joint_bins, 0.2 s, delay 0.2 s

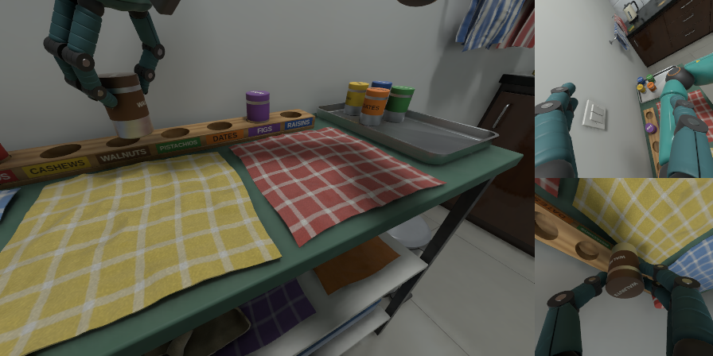R joints 90 38 -50 102 -113 92 123, 527 2 125, 26 23 -94, -67 74 0, 40, tips 0 -29 145, 12 28 146, -12 29 147. L joints 148 53 -86 94 130 -32 46, 468 -160 499, 25 -87 -43, -78 8 -62, 126, tips 0 75 145, 12 -74 147, -12 -74 147. Torso joints 424. Base. Head -26 34. Camera 181 -39 176, 75 -37 -55, -44 -90 0

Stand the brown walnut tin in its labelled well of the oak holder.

133 119 125 100 127 120 112 52 128 128 128 128 128 128 128 128 128 128 128 128 128 128 128 128 255 128 128 128 128 128 128 128 128 128 128 128 128 128 128 128
